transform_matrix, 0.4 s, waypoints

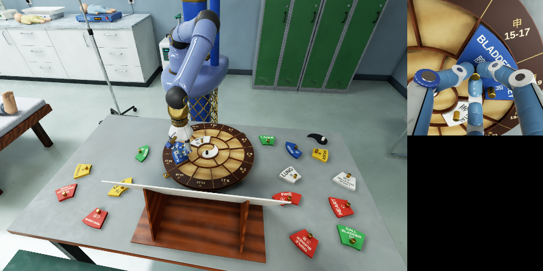R 558 224 53, 0 -1 -100, -52 -86 1, 7, tips 0 -10 146, 9 5 146, -11 7 146. Base. Camera 1088 534 659, -70 -29 -65, -35 93 -3
matrix: 0.857 -0.516 0.002 0.558 -0.516 -0.857 -0.009 0.224 0.006 0.007 -1.000 0.053; gripper: 0.007; thumb: 0.000 -0.010 0.146; index: 0.009 0.005 0.146; middle: -0.011 0.007 0.146
base: 0.000 0.000 0.000

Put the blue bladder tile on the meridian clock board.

matrix: 0.849 -0.528 0.001 0.559 -0.528 -0.849 -0.006 0.224 0.004 0.005 -1.000 0.042; gripper: 0.000; thumb: 0.000 -0.003 0.142; index: -0.001 0.000 0.140; middle: -0.002 0.001 0.141
